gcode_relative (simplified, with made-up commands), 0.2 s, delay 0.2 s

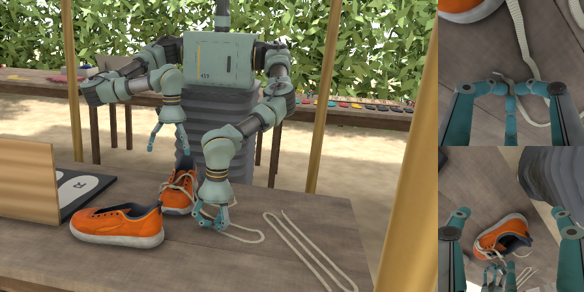R 357 -83 128, 5 7 -100, -39 92 4, 142, tips 0 -82 146, 71 41 146, -71 41 147. L 619 131 2, 0 0 -100, -96 26 0, 14, tips 0 15 132, 13 -7 132, -13 -8 132. Base. Camera 1478 313 535, -93 -19 -32, -22 97 5

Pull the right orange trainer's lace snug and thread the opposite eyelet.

T2 G91 G1 X0.0 Y0.0 Z0.0 A0.0 B0.0 C0.0 S14.6
